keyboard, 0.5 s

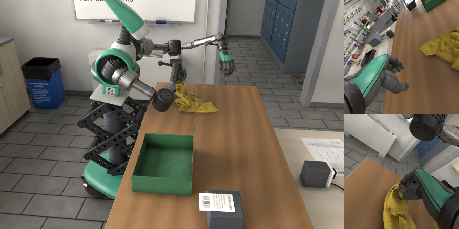R 41 726 1734, 3 98 18, 23 -18 96, 0, tips 20 52 119, 20 64 126, 4 53 123, -13 53 121, -27 54 109. L 324 637 1659, 2 100 -6, -26 6 96, 46, tips 15 -16 125, 21 -77 125, 4 -77 125, -13 -78 122, -28 -79 110. Base. Camera 1597, 0 49 87, 100 -1 0

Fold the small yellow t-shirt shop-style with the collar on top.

R> a10 f28 w20 k1 q2 L> d1 f4 i1
